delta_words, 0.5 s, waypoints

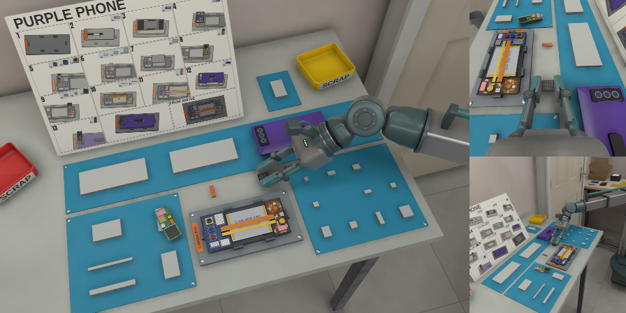R 38 793 450, -80 57 -20, -25 0 97, 23. Base. Camera 813, -3 85 53, 100 4 0

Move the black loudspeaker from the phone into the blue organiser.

R down 4 away 1 tipaway 0 open 10 B500500500
